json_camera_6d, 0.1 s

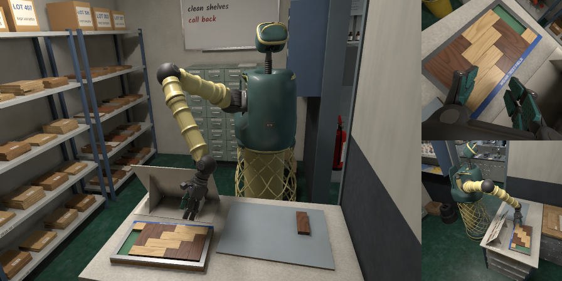R -103 312 1227, -37 90 22, -28 -34 90, 64. Base. Camera 860, -5 -93 -36
{"arm": {"position": [-0.103, 0.312, 1.227], "rotation": [-0.887, -0.267, -0.377, -0.281, -0.336, 0.899], "gripper": 0.064}, "base": [0.000, 0.000, 0.000]}

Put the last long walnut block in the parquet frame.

{"arm": {"position": [-0.042, 0.311, 1.220], "rotation": [-0.847, -0.228, -0.481, -0.403, -0.314, 0.859], "gripper": 0.064}, "base": [0.000, 0.000, 0.000]}
